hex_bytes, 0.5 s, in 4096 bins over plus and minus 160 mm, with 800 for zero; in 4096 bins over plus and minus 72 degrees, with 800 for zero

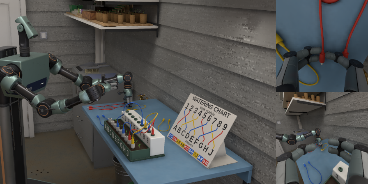R -153 530 1989, 31 0 95, 95 0 -31, 28, tips 0 -23 130, 12 22 131, -12 22 130. L -60 843 2465, 0 100 0, -41 0 91, 11, tips 0 16 129, 12 -9 130, -12 -14 130. Base. Camera 842, 1 28 96, 100 -2 0

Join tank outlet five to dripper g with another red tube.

800800800800800800C62800800800800800800800800800800800800800800800FFF80075279A80088A7AB8008907AB800800800
